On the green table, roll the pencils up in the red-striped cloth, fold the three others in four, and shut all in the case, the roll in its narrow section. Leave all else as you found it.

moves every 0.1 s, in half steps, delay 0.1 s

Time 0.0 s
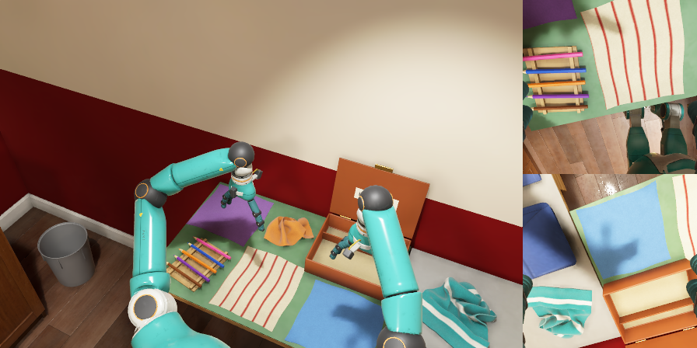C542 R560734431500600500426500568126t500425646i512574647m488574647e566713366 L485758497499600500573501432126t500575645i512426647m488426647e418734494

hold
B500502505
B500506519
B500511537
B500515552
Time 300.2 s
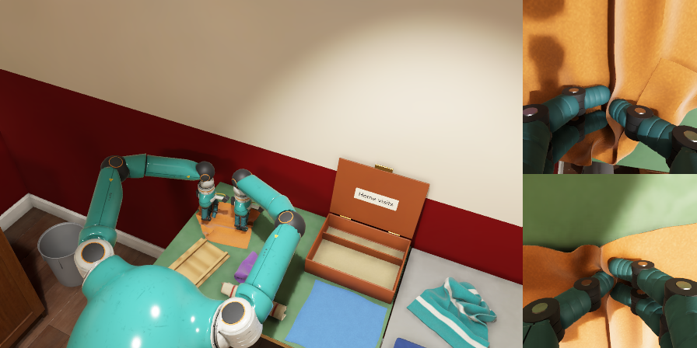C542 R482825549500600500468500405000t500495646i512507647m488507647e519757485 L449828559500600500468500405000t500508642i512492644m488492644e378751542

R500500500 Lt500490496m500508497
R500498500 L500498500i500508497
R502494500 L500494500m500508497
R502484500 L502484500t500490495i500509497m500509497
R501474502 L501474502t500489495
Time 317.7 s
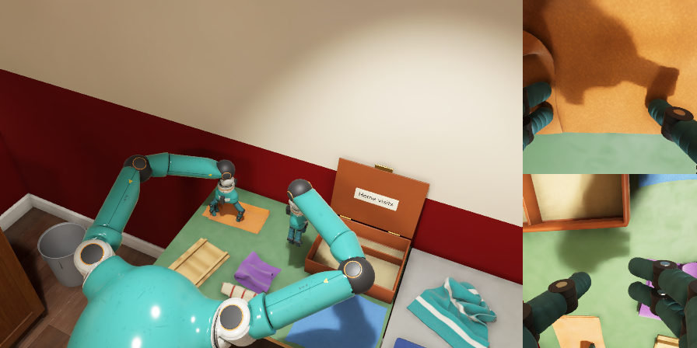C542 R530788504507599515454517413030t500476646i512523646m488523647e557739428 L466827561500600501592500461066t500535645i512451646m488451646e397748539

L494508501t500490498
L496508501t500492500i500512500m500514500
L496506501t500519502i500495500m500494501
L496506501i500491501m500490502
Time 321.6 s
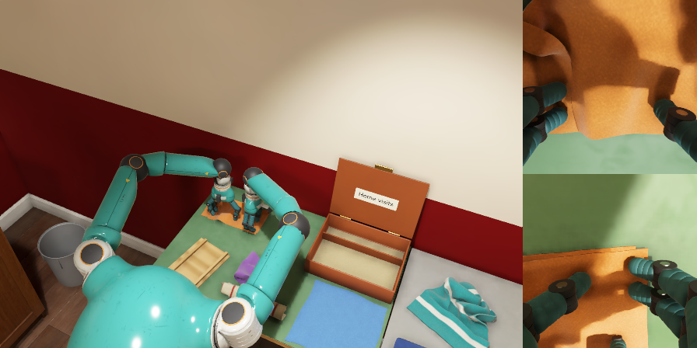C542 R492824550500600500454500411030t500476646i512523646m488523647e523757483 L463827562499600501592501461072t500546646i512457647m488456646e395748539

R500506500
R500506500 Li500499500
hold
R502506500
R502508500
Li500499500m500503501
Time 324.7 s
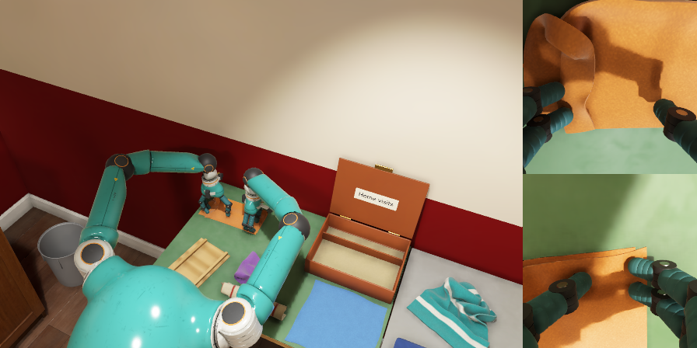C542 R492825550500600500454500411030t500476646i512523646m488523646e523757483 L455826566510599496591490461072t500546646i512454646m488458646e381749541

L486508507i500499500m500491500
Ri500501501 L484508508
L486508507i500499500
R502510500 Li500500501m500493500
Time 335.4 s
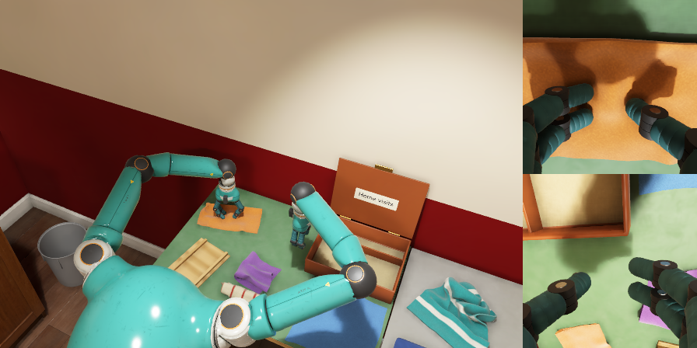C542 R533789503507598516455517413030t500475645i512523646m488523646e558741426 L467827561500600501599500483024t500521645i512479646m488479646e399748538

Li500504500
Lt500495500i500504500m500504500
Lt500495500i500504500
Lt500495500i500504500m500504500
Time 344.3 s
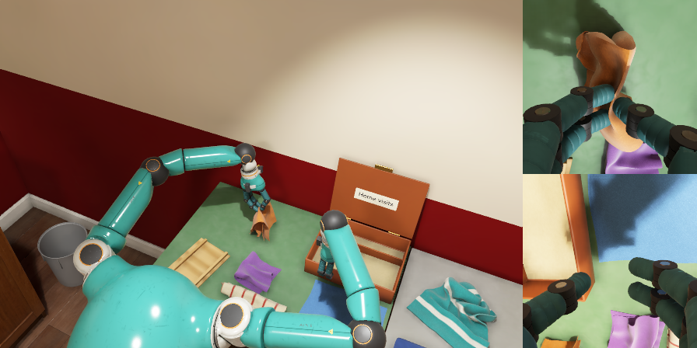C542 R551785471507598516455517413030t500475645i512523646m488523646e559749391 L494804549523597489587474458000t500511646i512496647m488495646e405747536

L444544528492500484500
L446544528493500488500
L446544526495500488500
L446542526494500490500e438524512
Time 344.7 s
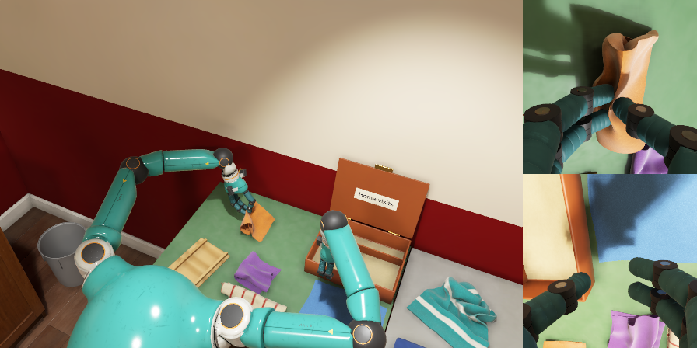C542 R551785471507598516455517413030t500475645i512523646m488523646e559749391 L482814554535592484584462461000t500511646i512496647m488495646e388754542

L449538525
L456532522499500498500
L465524516
L477516511
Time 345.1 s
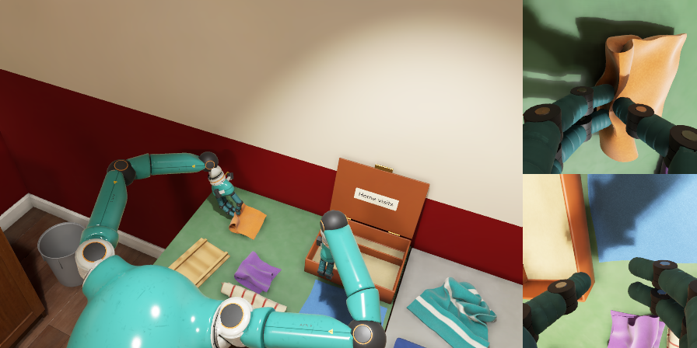C542 R551785471507598516455517413030t500475645i512523646m488523646e559748391 L471822559538591482582458462000t500511646i512496647m488495646e379757543

L488506505
L496502501
hold
hold
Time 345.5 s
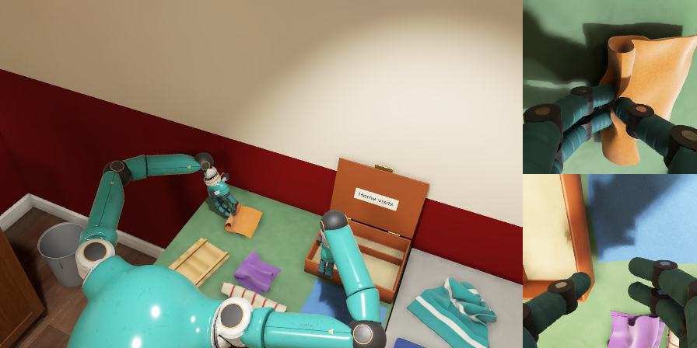C542 R551785471507598516455517413030t500475645i512523646m488523646e559748391 L469823560538591482582458461000t500511646i512496647m488495646e378758543

L500486502503500507500
L498470501507500512500
L496452501510500519500
L494442501511502523500
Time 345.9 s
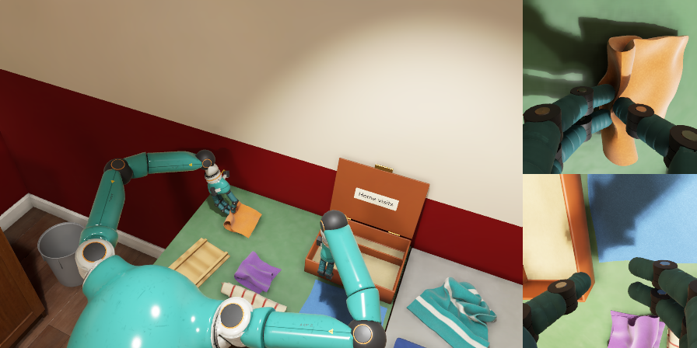C542 R551785471507598516455517413030t500475645i512523646m488523646e559748391 L468817561531594486585466460000t500511646i512496647m488495646e381753542

L489436504512504526500
L484438507512506526500
L480440508511510523500e527452482
L475442511511512521500e520460484
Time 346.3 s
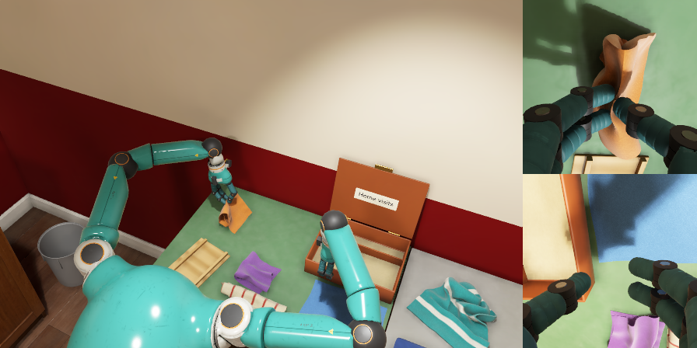C542 R551786471507599516455517413030t500475645i512523646m488523646e559748391 L465804562513599494587486453000t500511646i512496647m488495646e387743539

L470444513511516521500e514466485
L463454518511518521500
L456468522508522518500
L451482523507526516500
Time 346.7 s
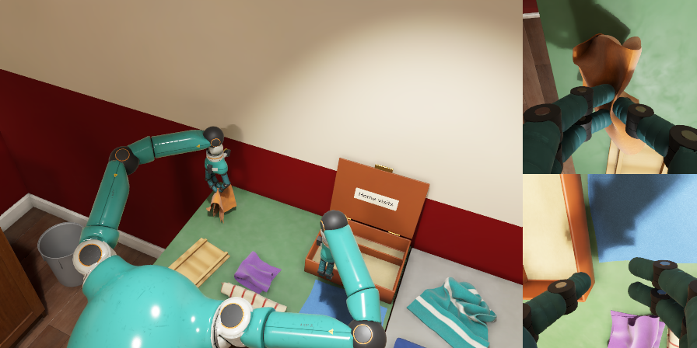C542 R551785471507598516455517413030t500475645i512523646m488523646e559748391 L456794566498600501581502441000t500511646i512496647m488496646e388737537

L449490525505526515500
L454496522505524514500
L465500516504518511500
L477500511503512507500
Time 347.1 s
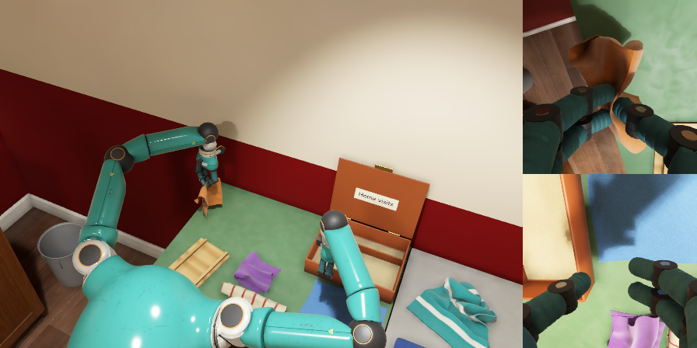C542 R551785471507598516455517413030t500475645i512523646m488523646e559748391 L446792571489599505569512428000t500511646i512496647m488496646e385737537

L488500505
hold
hold
hold
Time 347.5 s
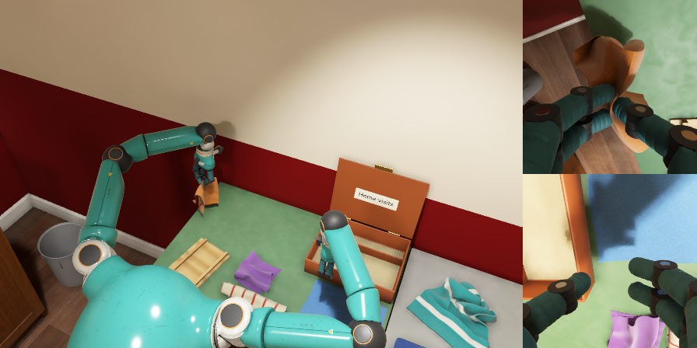C542 R551785471507598516455517413030t500475645i512523646m488523646e559748391 L445792572488599506567513427000t500510646i512496647m488496646e384737537

hold
hold
hold
hold
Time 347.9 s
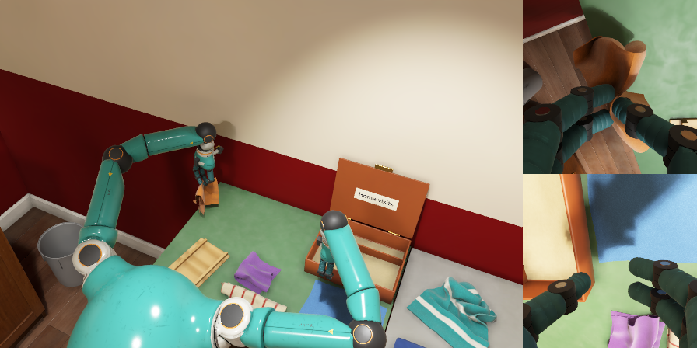C542 R551785471507598516455517413030t500475645i512523646m488523646e559748391 L445792572488599506567513427000t500510646i512496647m488497646e384737537

hold
hold
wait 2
L514504491501500504500
L531510483504500507500
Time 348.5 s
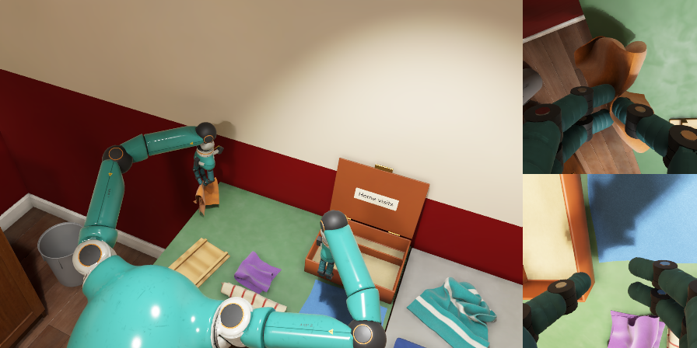C542 R551785471507598516455517413030t500475645i512523646m488523646e559748391 L445792572488599506567513427000t500510646i512496647m488497646e385737537

L549518475505500512500
L559528469507498514500
L564538466507494512500
L563544468508492510500e578514483
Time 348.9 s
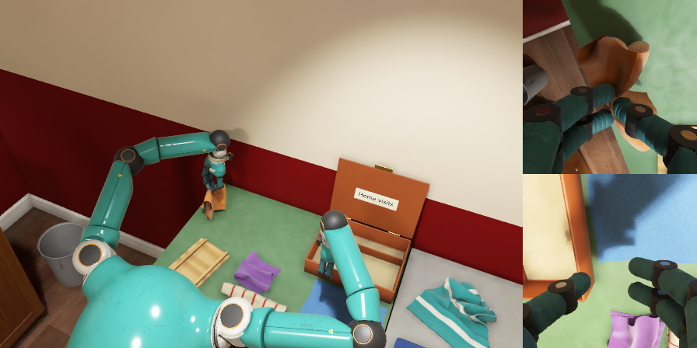C542 R551785471507598516455517413030t500475645i512523646m488523646e559748391 L456797566479597510566522428000t500510646i512496647m488497646e399739535

L561546469508492510500
L559548469508492508500
L559550469507490506500
L558550471505488503500
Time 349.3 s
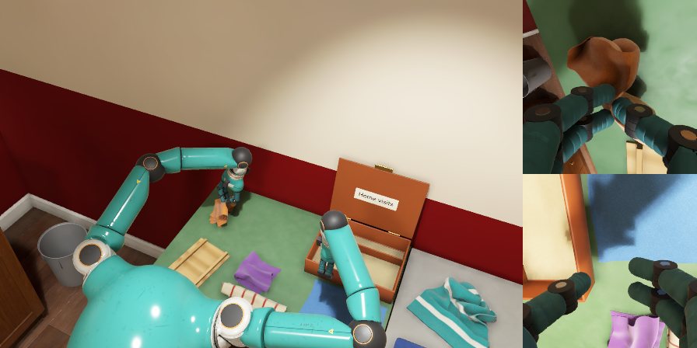C542 R551785471507598516455517413030t500475645i512523646m488523646e559748391 L469808559471595514569531434000t500510645i512496647m488497646e416744530

L556550470504488501500
L555548468504490499500
L552542469504492499500
L547536474502492499500
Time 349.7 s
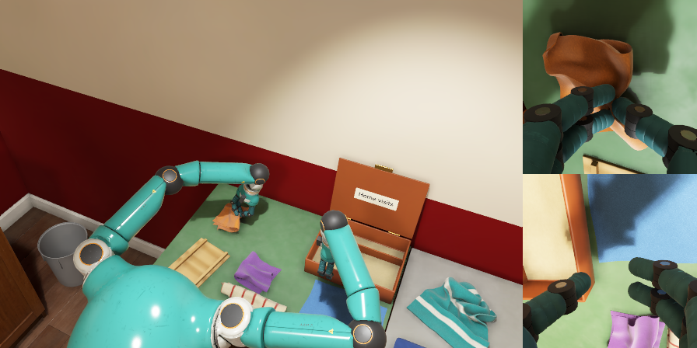C542 R551785471507599516455517413030t500475645i512523646m488523646e559748391 L481818552469594515574534441000t500510645i512496647m488497646e429752524

L538526480502494499500
L526518486
L512510493
hold
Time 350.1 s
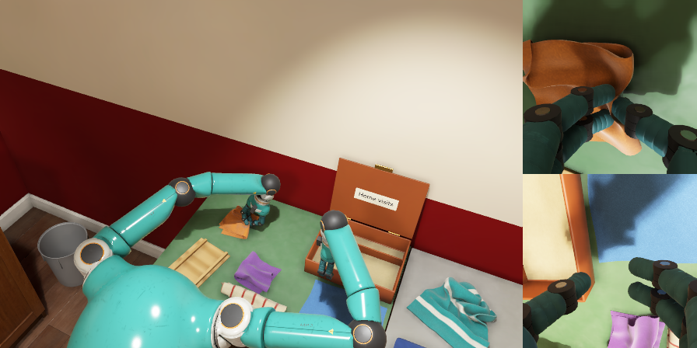C542 R551785471507598516455517413030t500475645i512523646m488523646e559748391 L488823548469594515576534444000t500510645i512496647m488497646e435757520

hold
hold
hold
L504496499i500515493
L507494497t500490494i500508495m500505497
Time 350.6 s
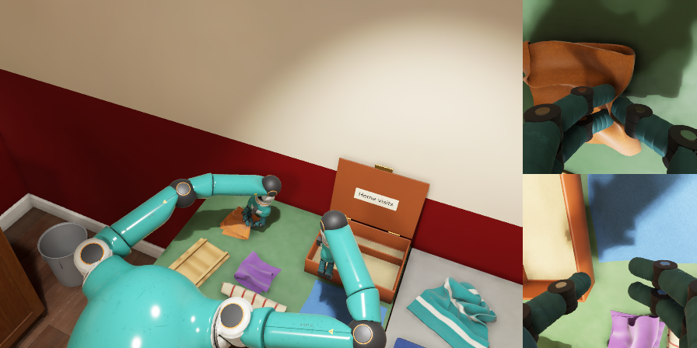C542 R551785471507598516455517413030t500475645i512523646m488523646e559748391 L488823548469594515576534444000t500510645i512496647m488497646e435757519

L509490496497500495500t500502498i500494498m500493499
L510486494496500491500t500510500i500485499m500484501
L507482496495500488500t500512501i500484500m500483501
L507482497493500488500i500487501
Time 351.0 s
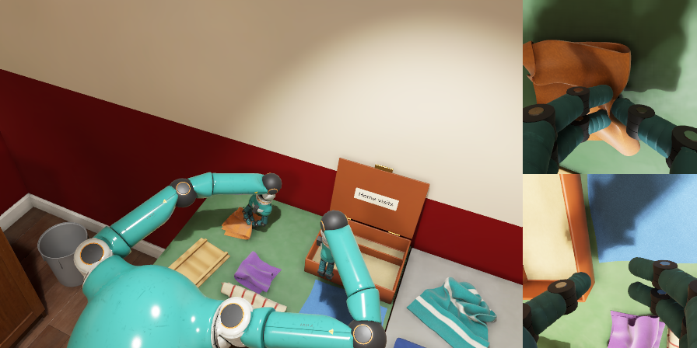C542 R551785471507598516455517413030t500475645i512523646m488523646e559748391 L491821547473595513577530444008t500514645i512489646m488488646e434755520

L504482501493500488500i500494501
L500480500495498486500t500501500m500499500
L500480500495500488500
L500482500496500491500
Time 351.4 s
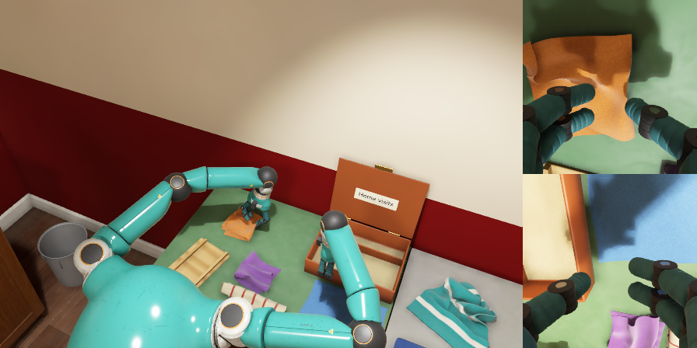C542 R551785471507598516455517413030t500475645i512523646m488523646e559748391 L491817547482598509580519443024t500521646i512480647m488480646e429752524

L500486500496500493500
L498490500497500493500
L487486503497494493500
L473476508496488491500
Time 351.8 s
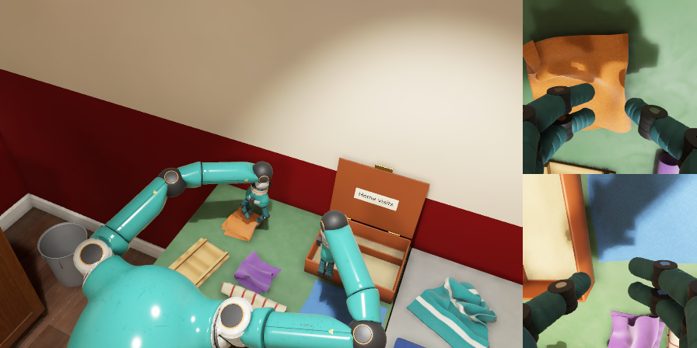C542 R551786471507598516455517413030t500475645i512523646m488523646e559748391 L491814547488599506581514443024t500521645i512479647m488480646e424749527

L460464513495482486500e433466529
L449458515493478484500e420464533
L444464511495474486500e419468528
L446474510496472491500
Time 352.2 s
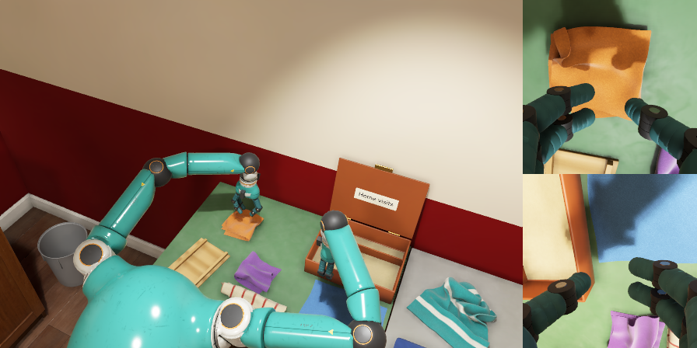C542 R551785471507598516455517413030t500475645i512523646m488523646e559748391 L482806550497600502589503455024t500521645i512479647m488480646e408742533

L451484507497470497500
L455488506498468500500
L457494506500470500500
L462498505500474500500
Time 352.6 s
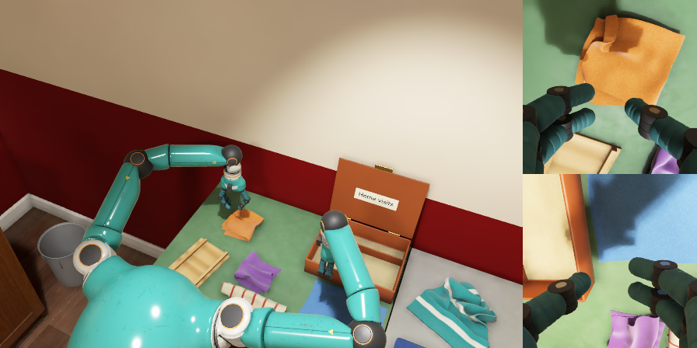C542 R551785471507598516455517413030t500475645i512523646m488523646e559749391 L472803551500600500597500477024t500521645i512479647m488480646e397739536

L470500503500480500500
L481498502500486502500
L490498500500492502500
hold
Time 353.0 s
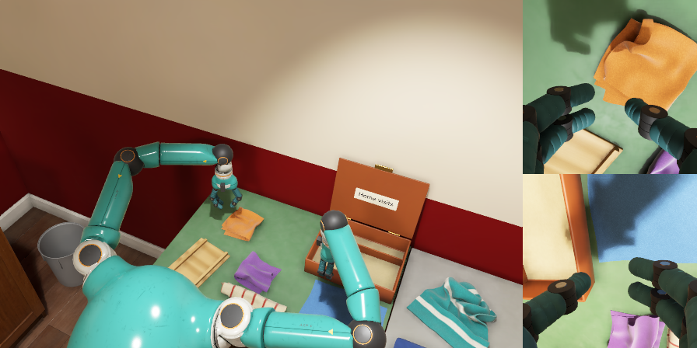C542 R551785471507598516455517413030t500475645i512523646m488523646e559749391 L466802551500600500600500490024t500521645i512479647m488480646e392738536

hold
hold
R489502510498498500500 L500500498500494500500t500503500i500498500m500497500
R478506522498496500500 L497500493500484500500
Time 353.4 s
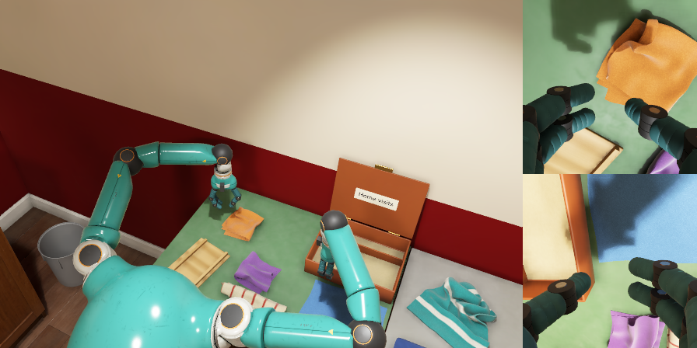C542 R550786472507599515455517412030t500475645i512523646m488523646e559748392 L466802551500600500600500493024t500522645i512479647m488480646e392738536

R467510533498494501500 L494500490500476500500
R460510540498492501500 L493500488500470500500
R454512545496492501500e505482557 L493500486498466500500
R452512546496492501500e502478560 L493500486498464500500
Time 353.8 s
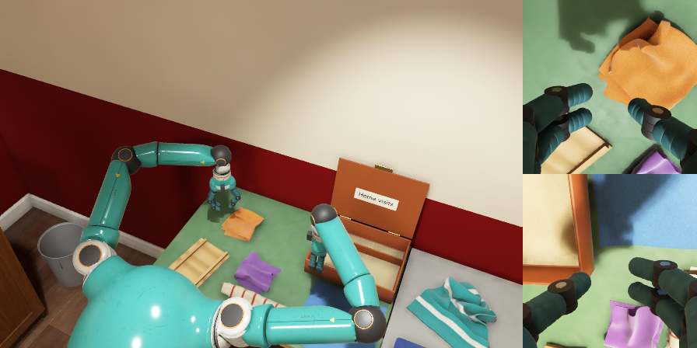C542 R542788480506599513460514410030t500475645i512523646m488523646e560745403 L464802549500600500599500514029t500524645i512478647m488477646e391736536

R452510546498492501500 L493502486500464500500
R453512544498490501500 L493500484500464500500
R454514547496490501500 L493500484500464500500
R454514547496492501500 L493500486500464500500e494484492
